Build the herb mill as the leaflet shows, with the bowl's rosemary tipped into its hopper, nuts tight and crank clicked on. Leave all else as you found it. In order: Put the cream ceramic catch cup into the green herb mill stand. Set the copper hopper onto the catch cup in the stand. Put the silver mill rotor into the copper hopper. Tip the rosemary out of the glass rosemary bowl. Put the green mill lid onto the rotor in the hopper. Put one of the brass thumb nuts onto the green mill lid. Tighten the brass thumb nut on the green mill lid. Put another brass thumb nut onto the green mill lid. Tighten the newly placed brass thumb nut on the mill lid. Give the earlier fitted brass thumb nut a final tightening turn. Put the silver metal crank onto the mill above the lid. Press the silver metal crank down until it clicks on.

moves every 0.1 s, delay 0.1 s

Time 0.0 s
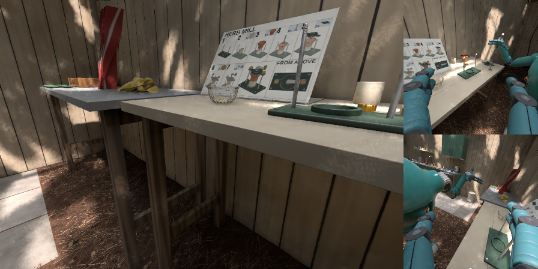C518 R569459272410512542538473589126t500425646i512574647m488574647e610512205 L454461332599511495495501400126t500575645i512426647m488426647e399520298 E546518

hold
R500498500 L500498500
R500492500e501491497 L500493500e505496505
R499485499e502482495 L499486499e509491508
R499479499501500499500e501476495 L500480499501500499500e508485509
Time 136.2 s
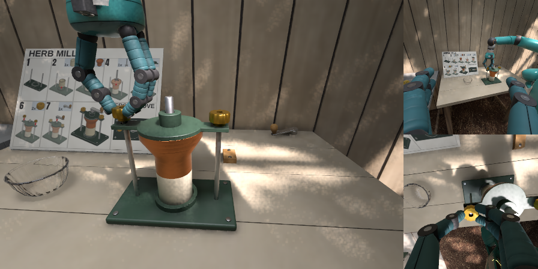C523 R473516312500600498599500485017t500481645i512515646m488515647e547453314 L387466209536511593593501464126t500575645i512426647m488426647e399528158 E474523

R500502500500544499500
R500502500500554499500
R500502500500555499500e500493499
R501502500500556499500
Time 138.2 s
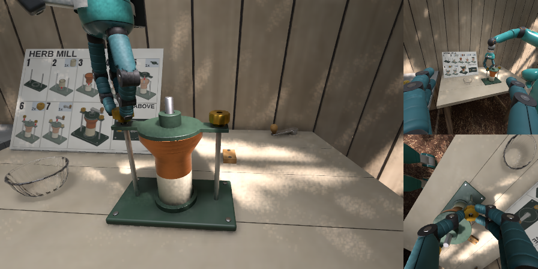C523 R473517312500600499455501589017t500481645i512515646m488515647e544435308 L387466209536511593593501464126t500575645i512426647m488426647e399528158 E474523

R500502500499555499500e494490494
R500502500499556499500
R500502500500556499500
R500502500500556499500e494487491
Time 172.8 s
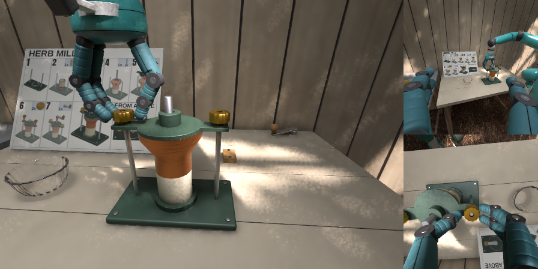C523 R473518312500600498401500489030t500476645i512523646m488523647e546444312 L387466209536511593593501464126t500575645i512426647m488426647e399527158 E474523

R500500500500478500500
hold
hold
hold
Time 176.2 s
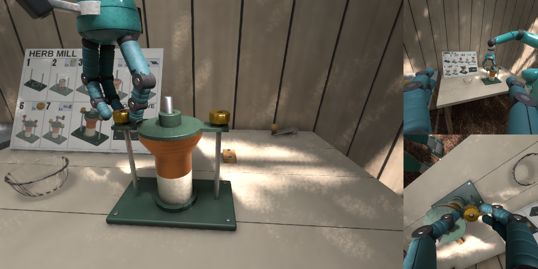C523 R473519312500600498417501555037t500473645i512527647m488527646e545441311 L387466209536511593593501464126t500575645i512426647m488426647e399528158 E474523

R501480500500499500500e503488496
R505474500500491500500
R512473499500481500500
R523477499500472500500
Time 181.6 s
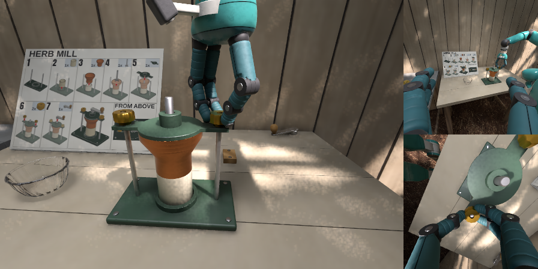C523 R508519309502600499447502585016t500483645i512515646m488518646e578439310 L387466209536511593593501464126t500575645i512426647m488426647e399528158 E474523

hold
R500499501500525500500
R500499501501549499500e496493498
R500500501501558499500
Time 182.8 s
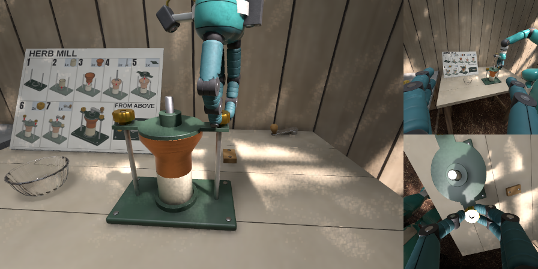C523 R507518309502600499535500594016t500483645i512515646m488518646e577436308 L387466209536511593593501464126t500575645i512426647m488426647e399527158 E474523

R501500501501547499500
R501499501501557499500
R502500500501556499500i500477489m500471486e496490496
R504499497500535499500i500483491m500469484
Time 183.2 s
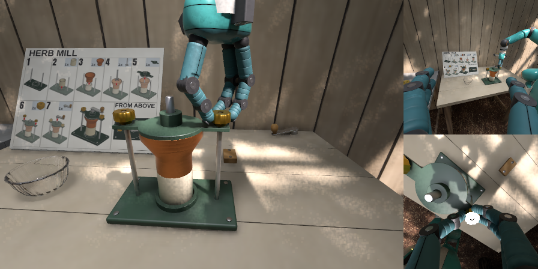C523 R507518310502600500589499545011t500485644i512505643m488520647e576433307 L387466209536511593593501464126t500575645i512426647m488426647e399527158 E474523

R504499495500514499500i500491496m500466483
Ri500494497
R504500495i500501501m500464482
hold
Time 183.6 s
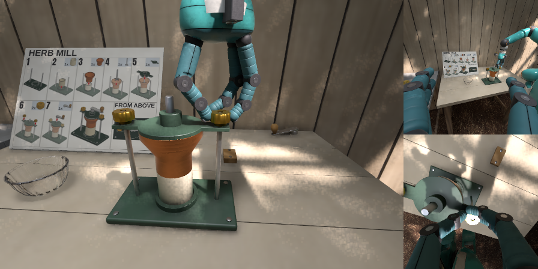C523 R507518311502600500594498535009t500485644i512500640m488521647e575432307 L387466209536511593593501464126t500575645i512426647m488426647e399527158 E474523

Rt500517492m500481493
Rt500499500i500499500m500499500
Rt500498500i500502500m500501500
Rt500497500i500503500m500502500
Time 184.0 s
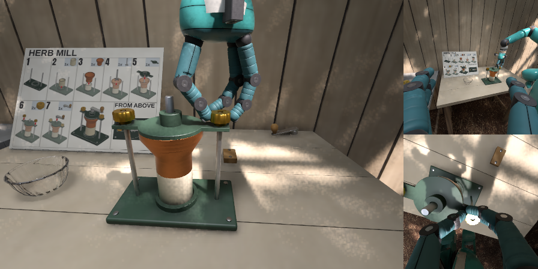C523 R507518311502600501594498534012t500482645i512499641m488523647e575432307 L387466209536511593593501464126t500575645i512426647m488426647e399527158 E474523

Rt500497500i500505501m500503500
Rt500493500i500518503m500507499
Rt500491500i500528505
Rt500494501i500534507m500503500
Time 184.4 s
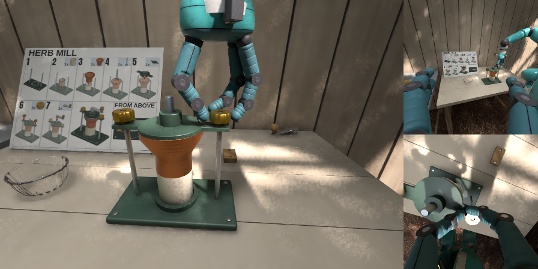C523 R506518311502600500594498534022t500476645i512503639m488528647e575432307 L387466209536511593593501464126t500575645i512426647m488426647e399527158 E474523

Rt500497501i500537507m500499500
Ri500536507
Ri500534506
Ri500500501
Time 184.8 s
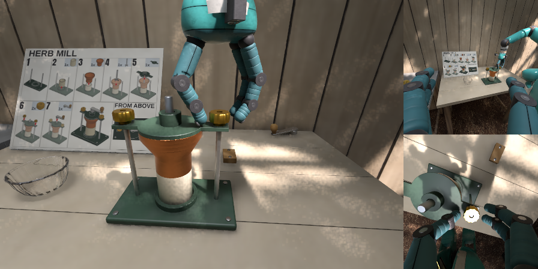C523 R507518310503600500594498534044t500473646i512541647m488527647e575432307 L387466209536511593593501464126t500575645i512426647m488426647e398527158 E474523

Ri500487500m500499500
Ri500483500
Ri500490499
R500495500t500495500i500500499m500504500
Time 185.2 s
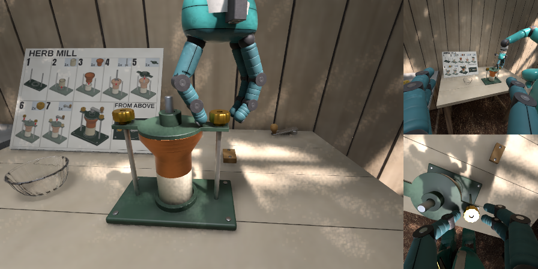C523 R507518310502600500594498534037t500473646i512528647m488527647e575432307 L387466209536511593593501464126t500575645i512426647m488426647e399527158 E474523

R500485500
R502480503i500503500
R505483507501500500500
R512489515503500500500
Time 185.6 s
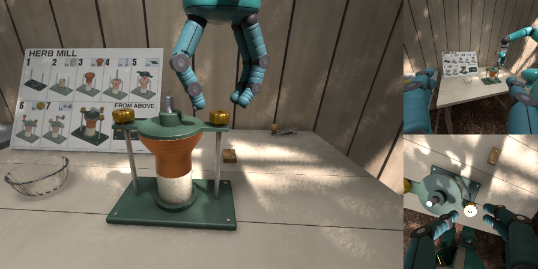C523 R508512311502600500594498534045t500468646i512531646m488530647e578430306 L387466209536511593593501464126t500575645i512426647m488426647e399527158 E474523

R520496526505500500500
R527504535506500500500
R530509541507500499500
R532511544508500499500e522509496
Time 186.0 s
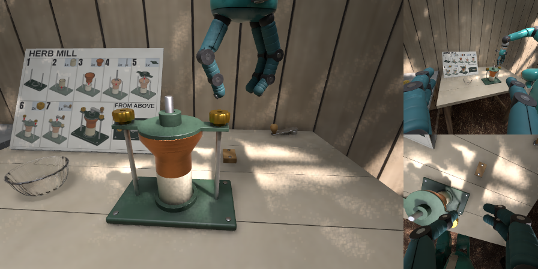C523 R519512325503600509594494533046t500468646i512531647m488531647e587433304 L387466209536511593593501464126t500575645i512426647m488426647e398527158 E474523

R533513544508499499500e522508495
R533514543508500500500e519508495
R533516542509500500500
R532515543509500499500
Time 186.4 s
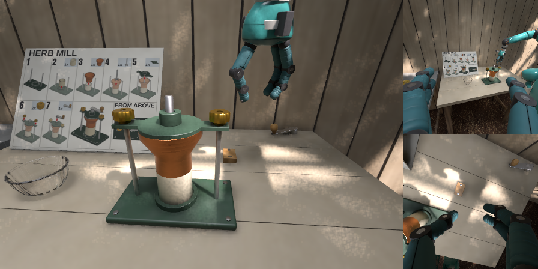C523 R534518345503598521594490533046t500468646i512531647m488531647e596437302 L387466209536511593593501464126t500575645i512426647m488426647e399527158 E474523

R532517542508500499500
R531517543509500500500
R531518542509500500500
R532519542508500499500e503510502
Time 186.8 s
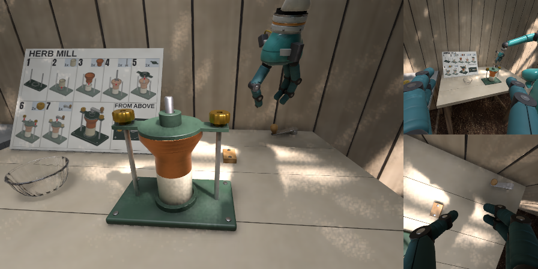C523 R548526363504595532594485532046t500468646i512531647m488531647e600443302 L387466209536511593593501464126t500575645i512426647m488426647e399528158 E474523

R531520542508500499500e499509504
R526521538507500500500
R522522531506500500500
R515520522505500500500
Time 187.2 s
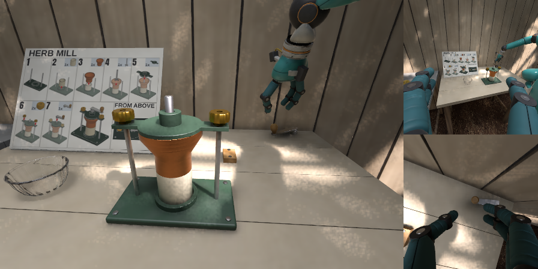C523 R560535380505591541594481530046t500468646i512531647m488531647e600448304 L387466209536511593593501464126t500575645i512426647m488426647e398527158 E474523

R506518512503500500500
R501512505502500500500
R500506502
hold
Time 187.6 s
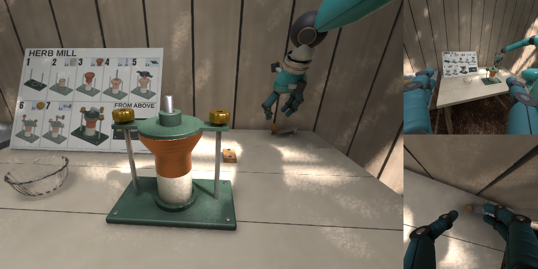C523 R562540383505590544593480530046t500468646i512531647m488531647e598451306 L387466209536511593593501464126t500575645i512426647m488426647e398527158 E474523

hold
hold
R500501500501503500500
R500502501501506500500
R499505502502509500500
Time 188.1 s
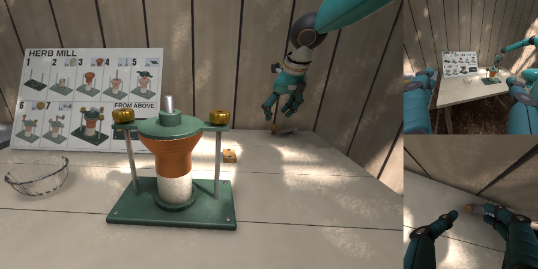C523 R562541383506589545594480526046t500468646i512531647m488531647e597451306 L387466209536511593593501464126t500575645i512426647m488426647e398527158 E474523

R499506503503512500500
R500509504503514500500
R500511504503514500500
R499516503502511500500e485507508
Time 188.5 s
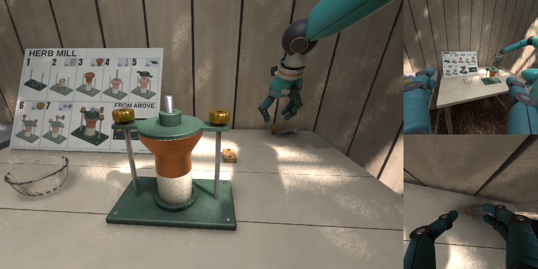C523 R562544385515587546598479508046t500468646i512531647m488531647e593453309 L387466209536511593593501464126t500575645i512426647m488426647e398527158 E474523

R500519502501507500500
R500518500
R500513500
R500507500
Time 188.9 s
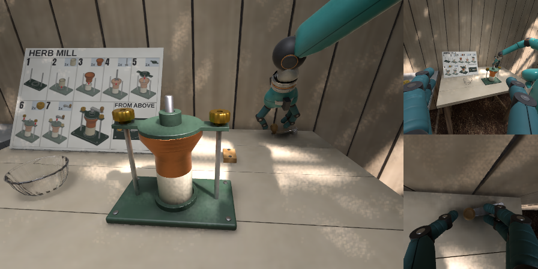C523 R562551385519587546598479499046t500468646i512531647m488531647e589457311 L387466209536511593593501464126t500575645i512426647m488426647e398527158 E474523

hold
R499500500
hold
hold
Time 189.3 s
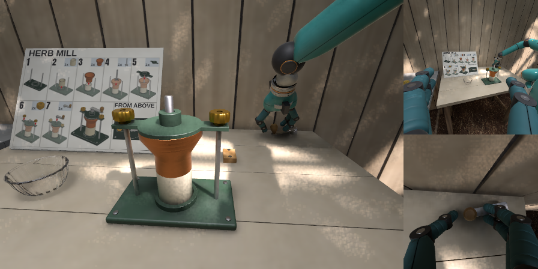C523 R562552386519587546598479499046t500468646i512531647m488531647e589457312 L387466209536511593593501464126t500575645i512426647m488426647e398527158 E474523

hold
R499499500t500505500i500495500m500495500
R498498500
Rt500506500i500495500m500495500
R500500500500501500500t500506500i500495500m500495500
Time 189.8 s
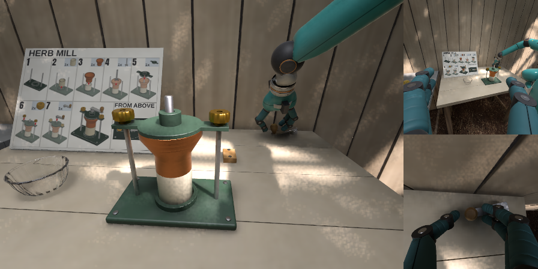C523 R562552386519587546598479499037t500473646i512527646m488526647e589457312 L387466209536511593593501464126t500575645i512426647m488426647e398527158 E474523

R500500500t500506500i500495500m500495500
Rt500506500i500495500m500495500
Rt500506500i500495500m500495500
Rt500505500i500495500m500495500
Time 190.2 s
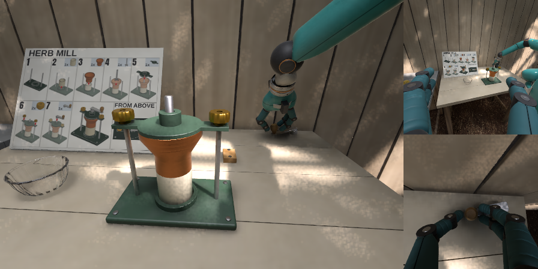C523 R562552385519587546598479498024t500480646i512521646m488521647e588457312 L387466209536511593593501464126t500575645i512426647m488426647e398527158 E474523

Rt500505500i500495500m500495500
Rt500506500i500495500m500495500
Rt500501500i500495500m500495500
Ri500501500m500494500
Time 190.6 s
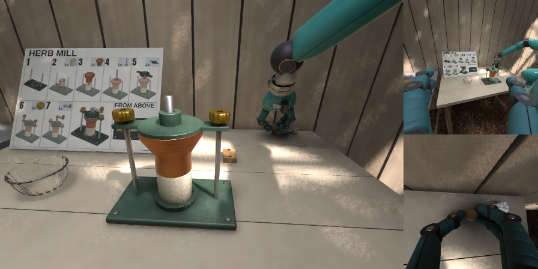C523 R562552386519587546598479498017t500483646i512518647m488517647e588457312 L387466209536511593593501464126t500575645i512426647m488426647e398527158 E474523

Rt500512495i500492497m500492497
Rt500524488i500484493m500485493
Rt500529485i500479491m500481491
Rt500522489i500483493m500484493
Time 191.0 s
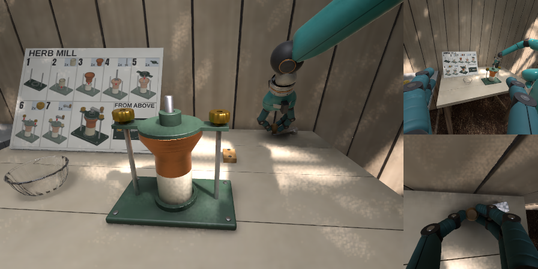C523 R562552385519587546598479498013t500485645i512517646m488515646e588457312 L387466209536511593593501464126t500575645i512426647m488426647e398527158 E474523

Ri500482493m500483493
R500498499t500522489m500482492
R500491495500499500500t500523489i500481493
R498482490500497500500t500523488i500481492
